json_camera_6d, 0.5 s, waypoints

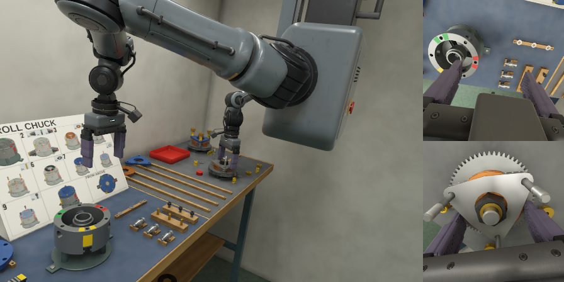R 70 98 1358, -13 95 28, -52 -31 80, 91. L -288 44 793, -14 95 28, 48 -18 86, 94. Base. Camera 1376, 14 -95 -28
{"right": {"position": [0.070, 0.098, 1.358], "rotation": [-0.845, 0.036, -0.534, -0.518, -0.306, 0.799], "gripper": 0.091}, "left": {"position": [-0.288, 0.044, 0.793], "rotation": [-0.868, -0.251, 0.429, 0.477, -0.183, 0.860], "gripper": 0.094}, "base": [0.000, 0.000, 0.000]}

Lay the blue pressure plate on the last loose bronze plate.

{"right": {"position": [0.075, 0.058, 1.346], "rotation": [-0.841, 0.038, -0.539, -0.524, -0.305, 0.795], "gripper": 0.094}, "left": {"position": [-0.288, 0.044, 0.792], "rotation": [-0.868, -0.251, 0.429, 0.477, -0.183, 0.860], "gripper": 0.094}, "base": [0.000, 0.000, 0.000]}
